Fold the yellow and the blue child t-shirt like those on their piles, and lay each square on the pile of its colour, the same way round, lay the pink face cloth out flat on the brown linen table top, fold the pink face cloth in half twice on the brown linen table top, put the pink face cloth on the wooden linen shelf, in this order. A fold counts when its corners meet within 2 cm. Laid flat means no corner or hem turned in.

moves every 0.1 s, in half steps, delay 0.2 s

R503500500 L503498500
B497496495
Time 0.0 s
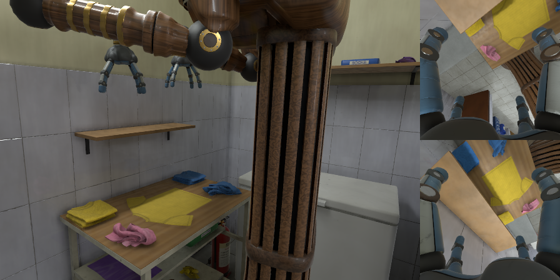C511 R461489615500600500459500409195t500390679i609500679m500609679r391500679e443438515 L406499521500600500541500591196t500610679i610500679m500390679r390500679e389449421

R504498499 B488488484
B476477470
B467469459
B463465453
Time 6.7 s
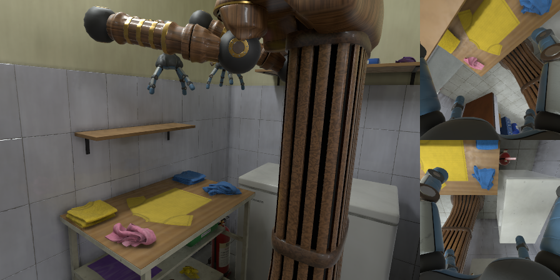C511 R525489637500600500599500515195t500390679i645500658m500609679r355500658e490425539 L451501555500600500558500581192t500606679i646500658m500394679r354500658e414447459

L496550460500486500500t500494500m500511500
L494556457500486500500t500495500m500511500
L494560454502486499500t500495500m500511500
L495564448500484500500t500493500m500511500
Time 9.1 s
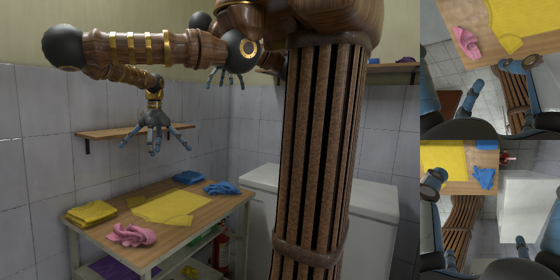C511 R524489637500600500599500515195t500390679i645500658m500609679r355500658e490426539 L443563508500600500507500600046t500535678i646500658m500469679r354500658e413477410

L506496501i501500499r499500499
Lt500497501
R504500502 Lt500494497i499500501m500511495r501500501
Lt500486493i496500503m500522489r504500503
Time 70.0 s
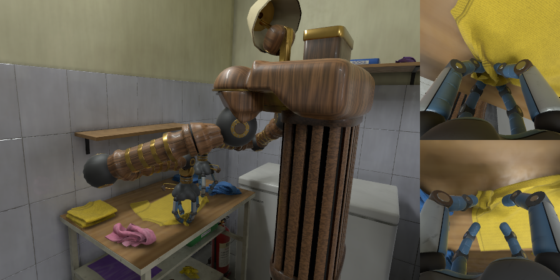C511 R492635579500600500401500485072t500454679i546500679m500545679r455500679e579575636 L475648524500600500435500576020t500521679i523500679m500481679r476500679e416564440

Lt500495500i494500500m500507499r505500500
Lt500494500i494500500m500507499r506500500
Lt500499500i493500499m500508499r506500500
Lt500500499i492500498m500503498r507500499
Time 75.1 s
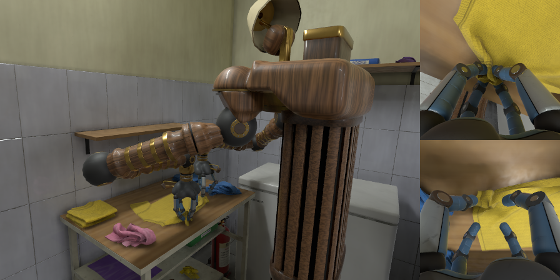C511 R492635579500600500401500485072t500454679i546500679m500545679r455500679e579575636 L476644524500600499435501576008t500515679i517500680m500487680r485500679e415563440

L500488500
L502490499
hold
L500496500
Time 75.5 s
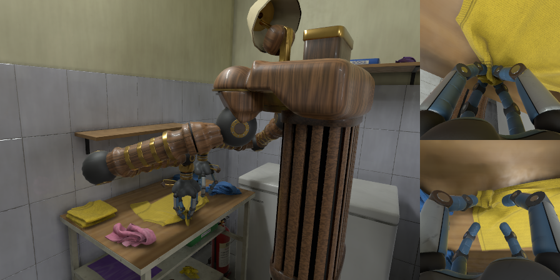C511 R492635579500600500401500485072t500454679i546500679m500545679r455500679e579575636 L476643524500600499435501576008t500515679i516500680m500487680r485500679e415562440

L500496500
hold
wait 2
R502500499499500506500
R500502497498500514500
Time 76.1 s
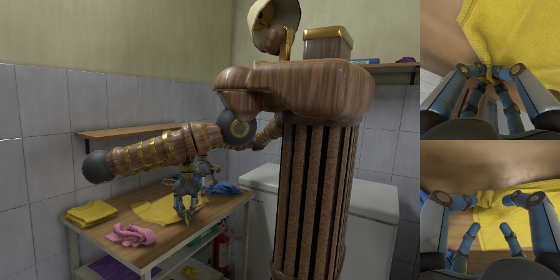C511 R492635579500600500401500485072t500454679i546500679m500545679r455500679e579575636 L476642524500600499435501576008t500515679i516500680m500487681r485499679e415562440

R500504497496500521500
R502506496496500524500
R500508497495502527500
R500512497497502528500
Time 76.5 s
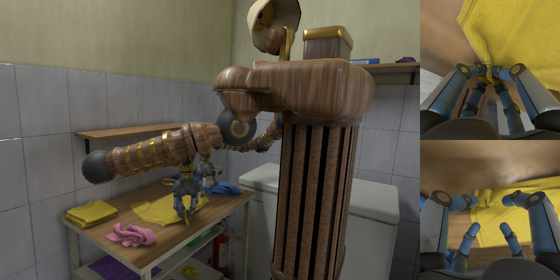C511 R491636579486599498402486485072t500454679i546500679m500545679r455500679e589579635 L476642524500600499435501576008t500515679i516500680m500487681r485499679e415562440

R502516499497500522500
R503522498498500514500
R503526498
R502524499
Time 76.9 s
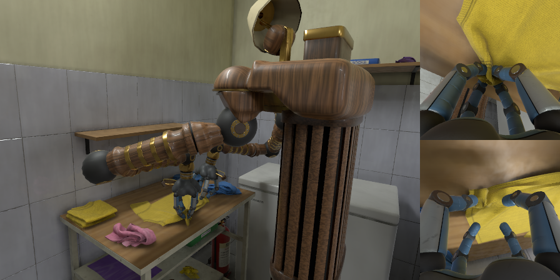C511 R491640578470595496406470486072t500454679i546500679m500545679r455500679e602585631 L476642524500600499435501576008t500515679i516500680m500487681r485499679e415562440

R502514499
hold
hold
hold
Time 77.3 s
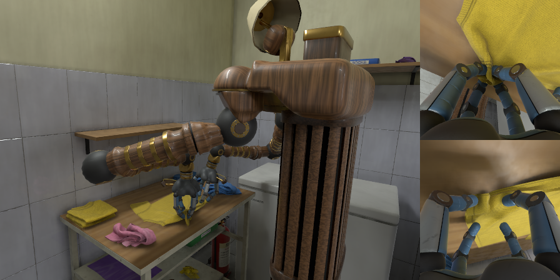C511 R491643578470595496406470486072t500454679i546500679m500545679r455500679e604586630 L476642524500600499435501576008t500515679i516500680m500487681r485499679e415562440

hold
R499500498
R500502500
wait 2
R500500497
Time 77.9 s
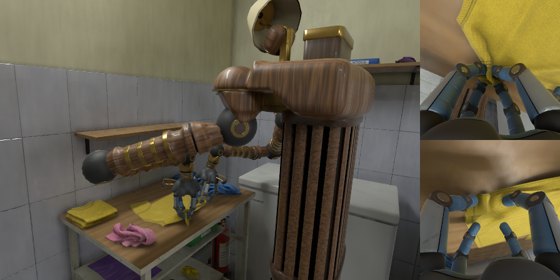C511 R491644579470595496406470486072t500454679i546500679m500545679r455500679e604586630 L476642524500600499435501576008t500515679i516500680m500487681r485499679e415562440

hold
R502500499
R502500499
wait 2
R502500499
R506500498
R510500500
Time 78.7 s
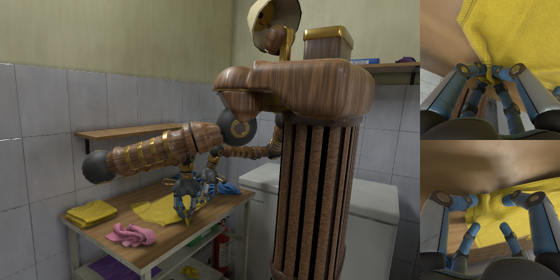C511 R491644578470595496406470486071t500455679i546500679m500545679r455500679e604586630 L476642524500600499435501576008t500515679i516500680m500487681r485499679e415562440

R514500499t500499501
R517500499
R518502501
R520502502t500498501
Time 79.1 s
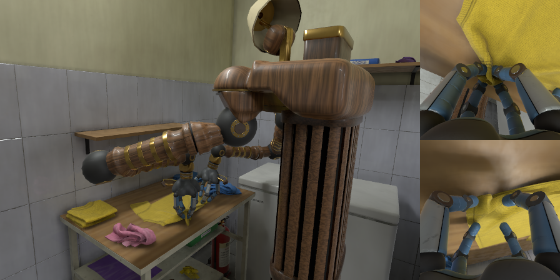C511 R494644579470595496406470486070t500455679i546500679m500545679r455500679e607586629 L476642524500600499435501576008t500515679i516500680m500487681r485499679e415562440

R521502501t500497501
R523502500t500495501
R524502501t500493502
R524502501t500492502
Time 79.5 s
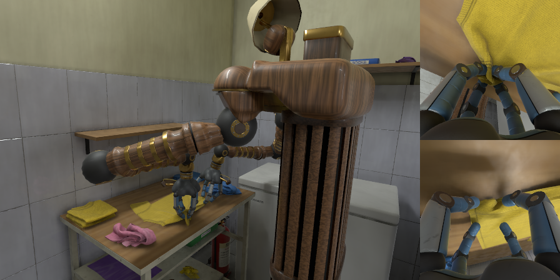C511 R498644579470595496406469486067t500459678i546500679m500545679r455500679e612585629 L476642524500600499435501576008t500515679i516500680m500487681r485499679e415562440

R521502501t500495501
R520502499
R520502499
R518502501t500494502
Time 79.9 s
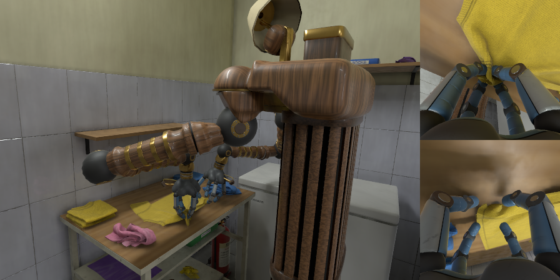C511 R502645579470595496406470486070t500456678i546500679m500545679r455500679e617584628 L476642524500600499435501576008t500515679i516500680m500487681r485499679e415562440

R516502500
R513502500
R509502498t500493502
R504502499
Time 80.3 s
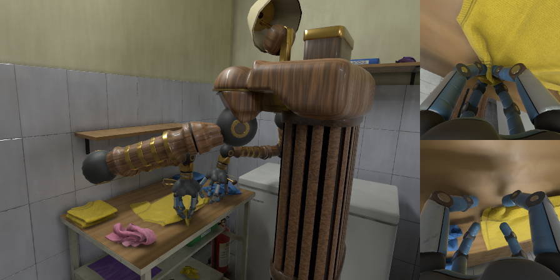C511 R506645580470595496406470486070t500456678i546500679m500545679r455500679e620583628 L476642524500600499435501576008t500515679i516500680m500487681r485499679e415562440

Rt500492502
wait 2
R500492497499504498500t500492503
R499478498498508494500
R495468497497512490500t500497501
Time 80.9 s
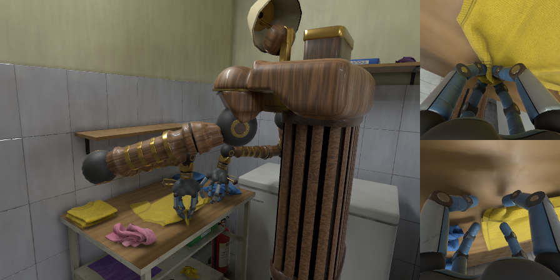C511 R506644580471595496405470487072t500454679i546500679m500545679r455500679e620583628 L476642524500600499435501576008t500515679i516500680m500487681r485499679e415562440

R493464495497516487500t500504499
R492466493499518486500t500506498
R492470496499520486500
R489476496498524488500
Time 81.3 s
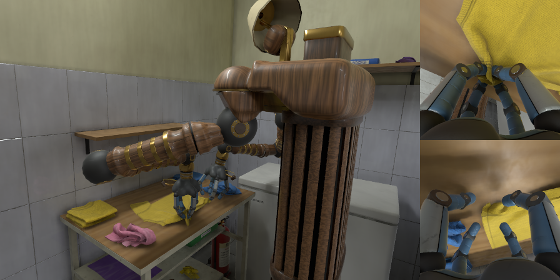C511 R505638580478597496403478497076t500450680i546500679m500545679r455500679e610583630 L476642524500600499435501576008t500515679i516500680m500487681r485499679e415562440

R489482496500526490500
R489484496500526490500
R486484496498528491500e452488510
R483486495499528493500e449464523
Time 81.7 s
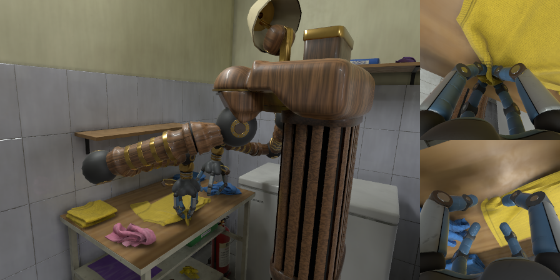C511 R503633579486599498402487516072t500454679i546500679m500545679r455500679e600585631 L476642524500600499435501576008t500515679i516500680m500487681r485499679e415562440

R482488496501526492500e447456527
R482490496498524491500e449456523
R482492496499524493500e453454522
R482494496498522494500e458456518
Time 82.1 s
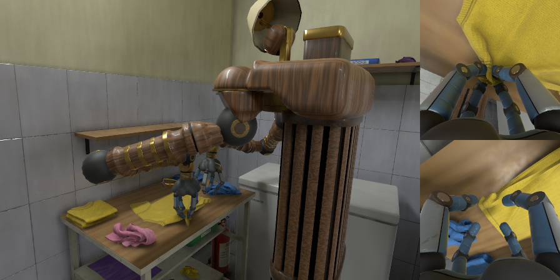C511 R500630578493600500407493536072t500454679i546500679m500545679r455500679e589577635 L476642524500600499435501576008t500515679i516500680m500487681r485499679e415562440

R483494495498520494500e463474509
R485496497499518496500e470492501
R488498497499516496500e476504496
R493498498
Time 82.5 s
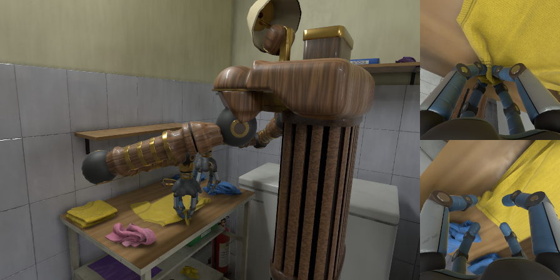C511 R496629578498600500414499551072t500454679i546500679m500545679r455500679e581571638 L476642524500600499435501576008t500515679i516500680m500487681r485499679e415562440

R500498497500502500500
R502498499
hold
Rr499500500
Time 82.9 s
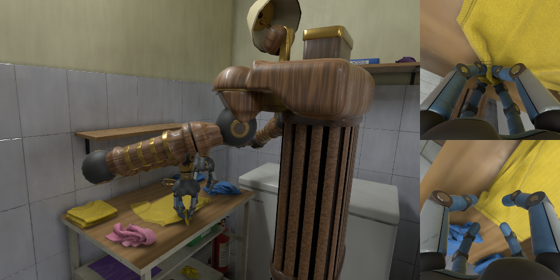C511 R494629578500600499417500556072t500454679i546500679m500545679r455500679e579571637 L476642524500600499435501576008t500515679i516500680m500487681r485499679e415562440

Rt500493502i512500503m500508502r487500503
Rt500478504i544500505m500528505r461500505
Rt500451503i577500493m500544503r427500495
Rt500448499i583500478m500554498r422500483
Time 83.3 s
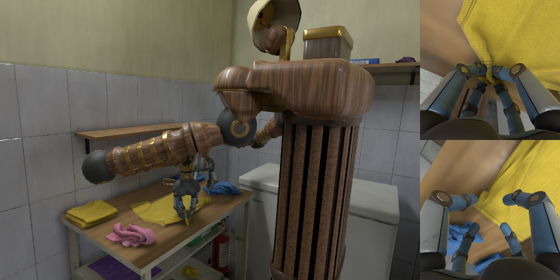C511 R494629578500600499417500556089t500446681i559500682m500554681r441500682e579571637 L476642524500600499435501576008t500515679i516500680m500487681r485499679e415562440

Rt500461495i558500475m500541495
Rt500481496i529500482r476500487
Rt500492498i513500491r486500490
Ri505500496m500502499r488500490
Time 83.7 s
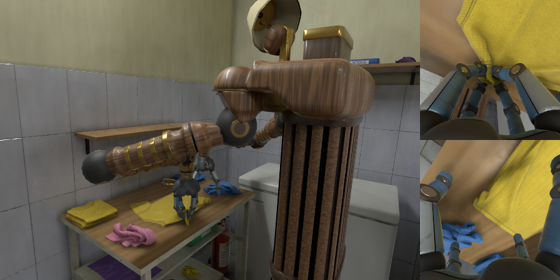C511 R494629578500600499417500556195t500393679i640500662m500608680r366500667e579571637 L476642524500600499435501576008t500515679i516500680m500487681r485499679e415562440

Rt500502500i503500498m500499500
Rt500516500m500493500
Rt500513500m500488500r497500497
R500500500502500499500t500510499m500489500
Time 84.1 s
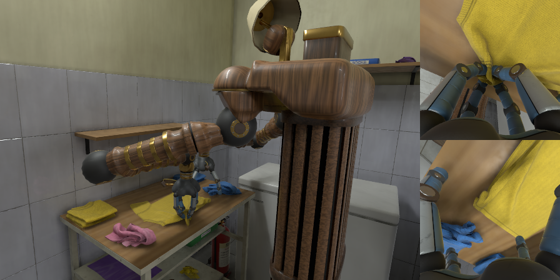C511 R494629578500600499417500556193t500395680i647500657m500607679r357500661e579571637 L476642524500600499435501576008t500515679i516500680m500487681r485499679e415562440

Rt500505499m500489499
R500500500502502499500t500505500m500489500
Rt500505500m500489500
R500500500t500506500m500488500e495490504
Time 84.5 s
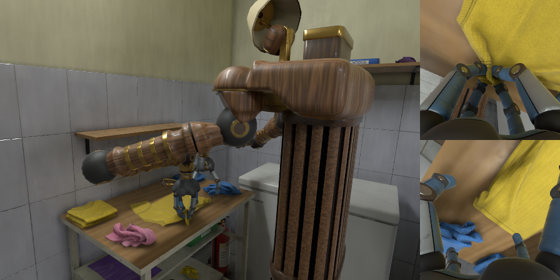C511 R494629578501600500417500556165t500407679i646500657m500592679r358500661e578571637 L476642524500600499435501576008t500515679i516500680m500487681r485499679e415562440

R500502500503500500500t500507500m500488500e491480507
R500502500t500507500m500488500e488476507
R500502500502502499500t500508500m500488500e489474509
R500502500502502499500t500508500m500488500e489480506
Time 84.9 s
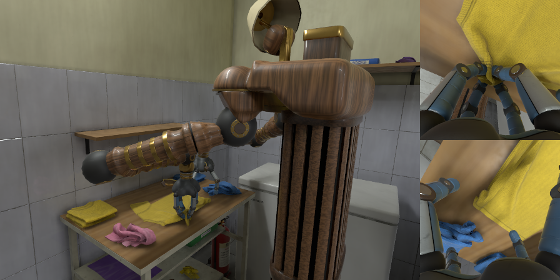C511 R494630578501600502418500557143t500415679i646500658m500578679r358500661e577568639 L476642524500600499435501576008t500515679i516500680m500487681r485499679e415562440

R500502500502500499500t500508500m500488500
R502504499502500499500t500508500m500488500
R502506499502502499500t500508500m500488500
R502506499502502499500t500509500m500488500
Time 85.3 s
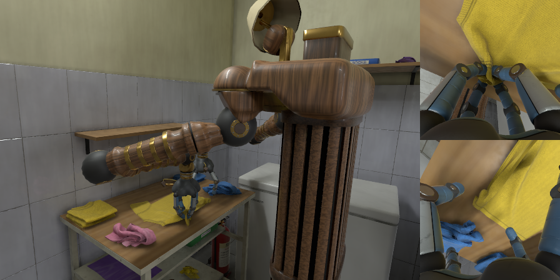C511 R493631579502600503418500558119t500425679i646500658m500564679r358500661e575565639 L476642524500600499435501576008t500515679i516500680m500487681r485499679e415562440

R500506500502500499500t500512500m500488500
R500506500502500499500t500512500m500488500
R500506500502502499500t500512500m500488500
R500508500502502499500t500512500m500488500
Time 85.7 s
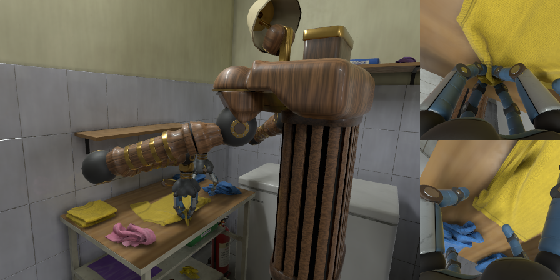C511 R493633579503600504419500558092t500438679i646500658m500550679r358500661e574566639 L476642524500600499435501576008t500515679i516500680m500487681r485499679e415562440

R502508499503500500500t500512500m500488500
R502508499503500500500t500512500m500494500
R500510497t500512500m500495500
R500514497t500512500
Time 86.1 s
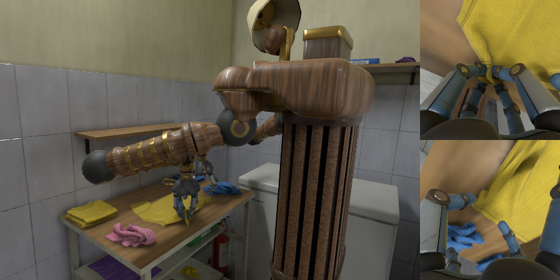C511 R493635579504600506419500559064t500453679i646500658m500537679r358500661e573566638 L476642524500600499435501576008t500515679i516500680m500487681r485499679e415562440

R502518499502500499500t500503498i499500501m500492497r497500497
R503520500t500501500i499500500m500499500r496500496
R502522499t500501499m500499499
R502524499t500510497i498500501m500490496r498500498
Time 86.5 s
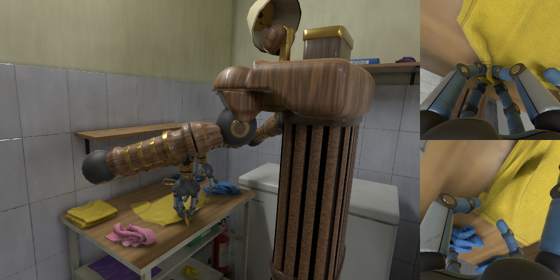C511 R493639579504600506419500559051t500461678i645500658m500532678r359500662e573568638 L476642524500600499435501576008t500515679i516500680m500487681r485499679e415562440

R502522499t500517494i497500502m500479490r502500501
R502520499t500516493i495500504m500478489r505500504e502504499
R502518499t500495503i508500493m500511504r493500494
R502512499t500489506i512500489r488500490
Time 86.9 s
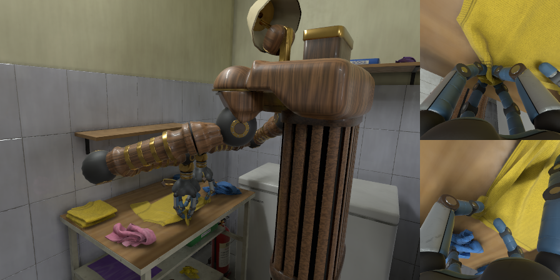C511 R493644579504600506419500559020t500477673i635500666m500516670r364500666e574570637 L476642524500600499435501576008t500515679i516500680m500487681r485499679e415562440

Ri512500490r489500491
Rr496500496
hold
Ri502500498m500501501
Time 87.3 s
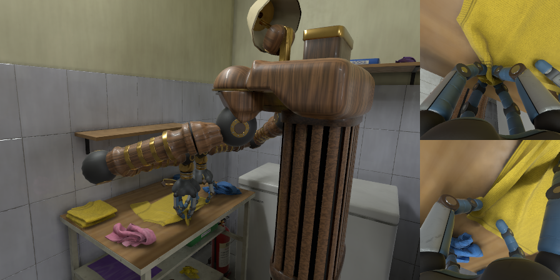C511 R493646579504600506419500559048t500466679i644500659m500534678r354500658e574571637 L476642524500600499435501576008t500515679i516500680m500487681r485499679e415562440

R502502499
R502506499
R502506499
R502504499
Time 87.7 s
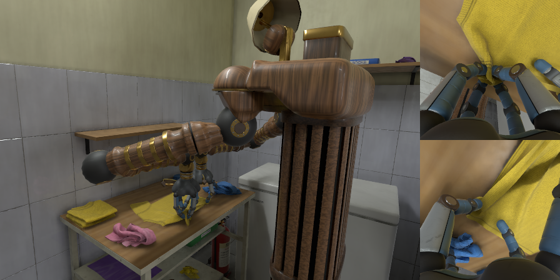C511 R493647579504600506419500559050t500466679i646500657m500535679r354500658e574571636 L476642524500600499435501576008t500515679i516500680m500487681r485499679e415562440

hold
R502502499
hold
Rt500499500
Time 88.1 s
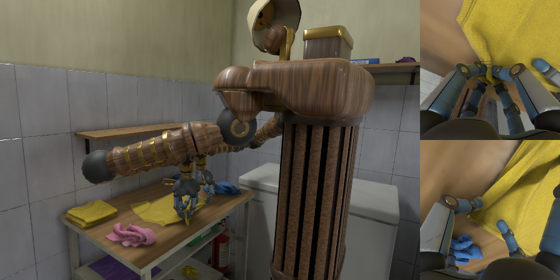C511 R493647579504600506419500559050t500466679i646500657m500535679r354500657e574571636 L476642524500600499435501576008t500515679i516500680m500487681r485499679e415562440

R502502499
hold
R502502499
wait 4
Rt500503500m500496500
Rt500504500m500495500
R502504499t500504500m500495500
Rt500504500m500495500
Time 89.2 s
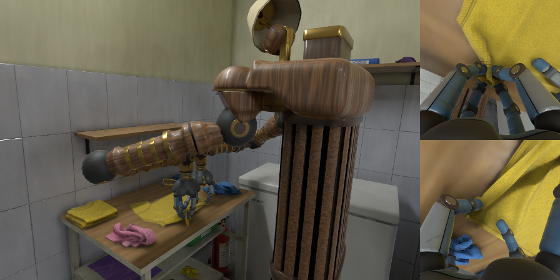C511 R493647579504600506419500559045t500467679i646500657m500532679r354500657e574572636 L476642524500600499435501576008t500515679i516500680m500487681r485499679e415562440

R502502499t500504500m500495500
Rt500504500m500495500
Rt500504500m500495500
Rt500504500m500495500
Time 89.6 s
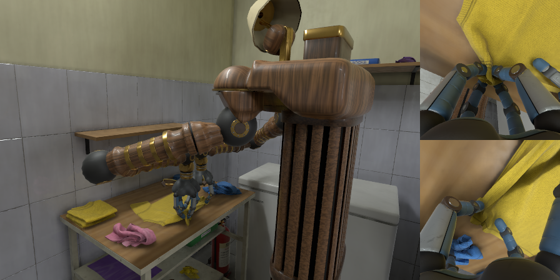C511 R493647579504600506419500559035t500472678i646500657m500527679r354500657e574572636 L476642524500600499435501576008t500515679i516500680m500487681r485499679e415562440

Rt500504500m500495500
Rt500504500m500495500
Rt500504500m500495500
Rt500504500m500495500
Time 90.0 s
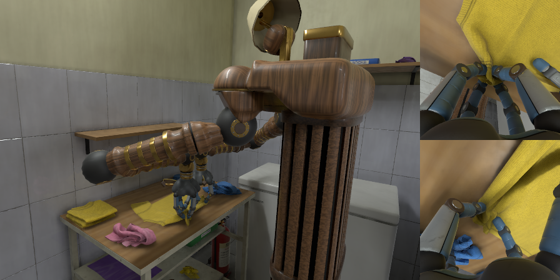C511 R493647579504600506419500559025t500476678i646500657m500521679r354500657e574572636 L476642524500600499435501576008t500515679i516500680m500487681r485499679e415562440

Rt500504500m500495500
Rt500504500m500495500
Rt500504501m500495500
Rt500504501m500495500
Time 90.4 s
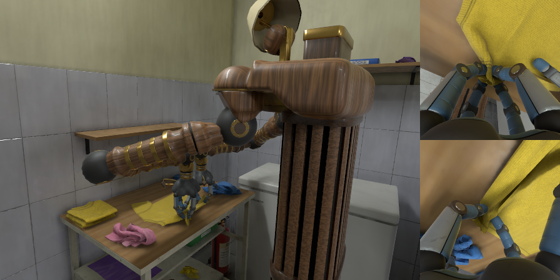C511 R493647579504600506419500559014t500482678i646500657m500515679r354500657e574572636 L476642524500600499435501576008t500514679i516500680m500487681r485499679e415562440

Rt500504500m500495500
Rt500505500m500495500
Rt500505500m500494500
Rt500505500m500493501
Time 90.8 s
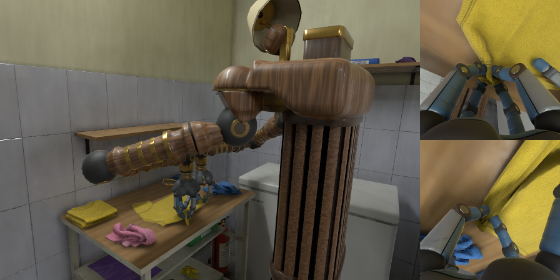C511 R493647579504600506419500559005t500486679i646500657m500511679r354500657e574572636 L476642524500600499435501576008t500514679i516500680m500487681r485499679e415562440

Rt500504498i499500501m500493497r501500501
Rt500509495i494500505m501487492r506500505
R502506499t500512493i493500506m501485491r508500506
R502504499t500512494i492500506r508500506
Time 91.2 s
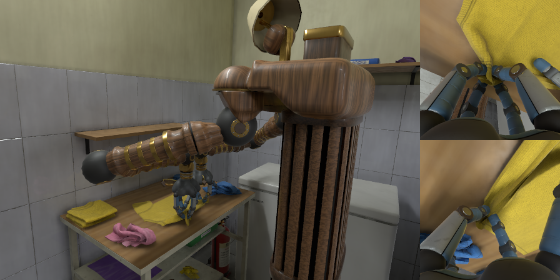C511 R493647579504600506419500559003t500487680i645500658m500509681r356500659e574571636 L476642524500600499435501576008t500514679i516500680m500487681r485499679e415562440

Ri492500506r508500506
Ri492500506r508500506
Ri492500505r508500505
R502502499i492500505r508500505
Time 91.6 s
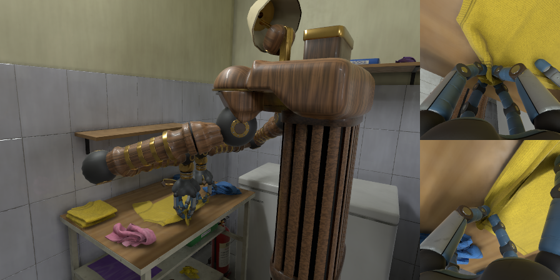C511 R493647579504600506419500559002t500487680i635500666m500509681r366500666e574571636 L476642524500600499435501576008t500514679i516500680m500487681r485499679e415562440

Ri492500505r508500505
R502504499i492500505r508500505
Ri491500505r508500504
Ri491500504r509500504
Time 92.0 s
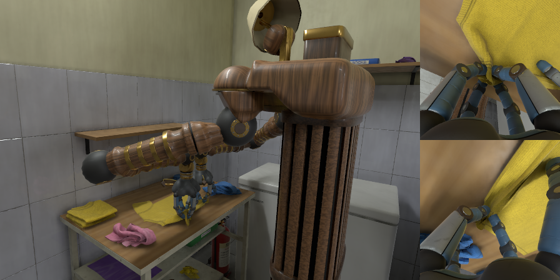C511 R493647579504600506419500559002t500487681i626500672m500509681r375500672e574571636 L476642524500600499435501576008t500514679i516500680m500487681r485499679e415562440

Rr507500503
Ri493500503
hold
Rr501500501
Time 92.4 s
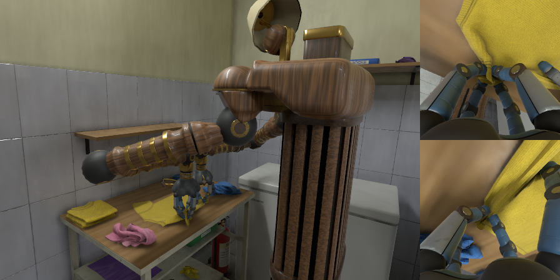C511 R493647579504600506419500559002t500487681i620500674m500509681r384500676e574572636 L476642524500600499435501576008t500514679i516500680m500487681r485499679e415562440

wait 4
R502502499
hold
R503504500
hold
hold
R502504499
hold
hold
hold
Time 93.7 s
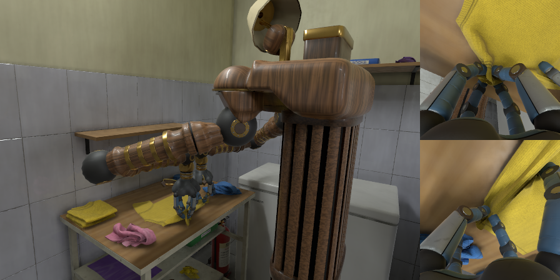C511 R493647579504600505419500559002t500487681i619500675m500509681r384500677e575572636 L476642524500600499435501576008t500514679i516500680m500487681r485499679e415562440

hold
R502500499
R502498499
R502496499
R503494500
R503492500
R502490499
R500488497
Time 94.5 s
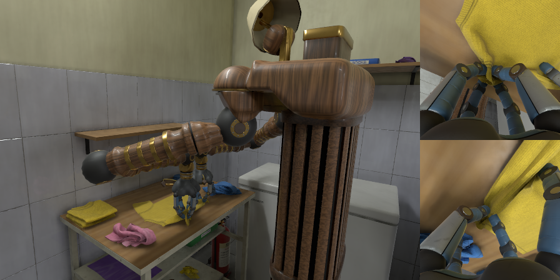C511 R493646579504600506419500559002t500487681i617500676m500509681r384500677e574571637 L476642524500600499435501576008t500514679i516500680m500487681r485499679e415562440

R502490499
R502490499
R502490499
R502490499
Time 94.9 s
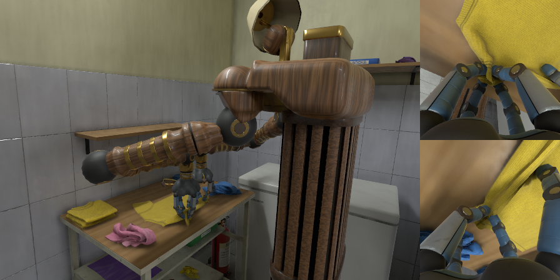C511 R493644579504600506419500559002t500487681i616500677m500509681r384500677e574570637 L476642524500600499435501576008t500514679i516500680m500487681r485499679e415562440

R502490499
R502492499
R500494497
hold
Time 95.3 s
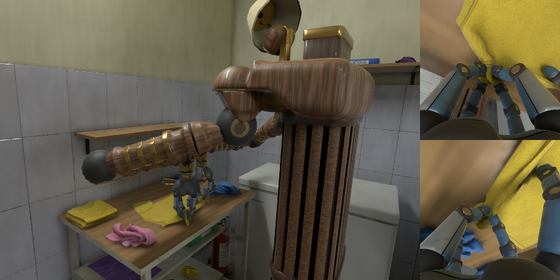C511 R493642579504600506419500559002t500487681i616500677m500509681r384500677e574570637 L476642524500600499435501576008t500514679i516500680m500487681r485499679e415562440

R502498499
hold
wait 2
R500492500498500501500 L497490502
R498486504 L492482503
